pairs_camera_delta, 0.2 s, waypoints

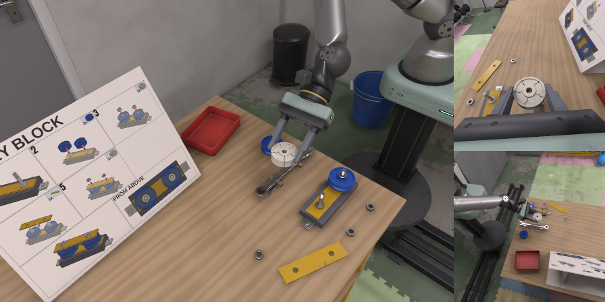R 129 0 749, -46 89 3, -78 -42 47, 56. Camera 662, -6 -69 -72

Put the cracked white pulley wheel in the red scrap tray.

position x=-39 y=-25 z=+38 rotation rx=+1.4 ry=+10.4 rz=+11.5 grip=-7
